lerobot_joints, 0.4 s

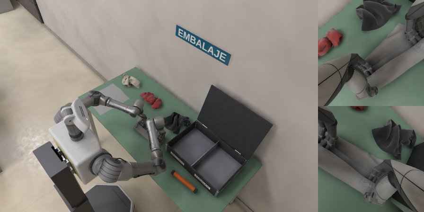R joints 44 17 -49 86 40 -97 54, 596 -39 34, -54 -3 -84, 84 5 -54, 40, tips 14 24 134, 24 80 135, 7 80 135, -12 79 131. L joints 50 40 -65 98 58 -83 68, 586 152 35, -54 -3 -84, -84 -5 54, 40, tips 14 -23 134, 25 -79 136, 7 -80 136, -11 -77 132. Torso joints 792. Base. Camera -128 -791 1603, 47 47 -75, 73 -69 2
{"right_j1.pos": 43.7, "right_j2.pos": 16.7, "right_j3.pos": -48.6, "right_j4.pos": 86.3, "right_j5.pos": 40.4, "right_j6.pos": -97.3, "right_j7.pos": 54.2, "right_grip.pos": 38, "right_thumb_x.pos": 14.2, "right_thumb_y.pos": 24.0, "right_thumb_z.pos": 133.7, "right_index_x.pos": 24.5, "right_index_y.pos": 79.7, "right_index_z.pos": 135.1, "right_middle_x.pos": 6.7, "right_middle_y.pos": 80.4, "right_middle_z.pos": 135.3, "right_ring_x.pos": -11.7, "right_ring_y.pos": 79.5, "right_ring_z.pos": 131.3, "left_j1.pos": 49.7, "left_j2.pos": 40.4, "left_j3.pos": -65.2, "left_j4.pos": 98.4, "left_j5.pos": 57.5, "left_j6.pos": -82.8, "left_j7.pos": 67.6, "left_grip.pos": 39, "left_thumb_x.pos": 14.1, "left_thumb_y.pos": -23.1, "left_thumb_z.pos": 133.9, "left_index_x.pos": 24.7, "left_index_y.pos": -79.1, "left_index_z.pos": 135.5, "left_middle_x.pos": 6.9, "left_middle_y.pos": -79.5, "left_middle_z.pos": 135.6, "left_ring_x.pos": -11.3, "left_ring_y.pos": -76.6, "left_ring_z.pos": 131.6, "t1.pos": 791.7, "forward.pos": 0.0, "left.pos": 0.0, "turn_left.pos": 0.0}

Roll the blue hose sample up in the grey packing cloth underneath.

{"right_j1.pos": 38.7, "right_j2.pos": 19.8, "right_j3.pos": -52.4, "right_j4.pos": 96.4, "right_j5.pos": 27.1, "right_j6.pos": -91.3, "right_j7.pos": 59.1, "right_grip.pos": 53, "right_thumb_x.pos": 13.0, "right_thumb_y.pos": 14.7, "right_thumb_z.pos": 133.8, "right_index_x.pos": 24.6, "right_index_y.pos": 86.7, "right_index_z.pos": 135.2, "right_middle_x.pos": 6.7, "right_middle_y.pos": 86.5, "right_middle_z.pos": 135.3, "right_ring_x.pos": -11.7, "right_ring_y.pos": 86.8, "right_ring_z.pos": 131.6, "left_j1.pos": 45.2, "left_j2.pos": 43.0, "left_j3.pos": -67.5, "left_j4.pos": 107.3, "left_j5.pos": 39.5, "left_j6.pos": -79.4, "left_j7.pos": 75.8, "left_grip.pos": 53, "left_thumb_x.pos": 13.0, "left_thumb_y.pos": -15.0, "left_thumb_z.pos": 134.1, "left_index_x.pos": 24.8, "left_index_y.pos": -86.8, "left_index_z.pos": 135.6, "left_middle_x.pos": 6.5, "left_middle_y.pos": -86.4, "left_middle_z.pos": 135.6, "left_ring_x.pos": -11.3, "left_ring_y.pos": -86.8, "left_ring_z.pos": 131.7, "t1.pos": 791.6, "forward.pos": -0.1, "left.pos": 0.0, "turn_left.pos": 0.0}
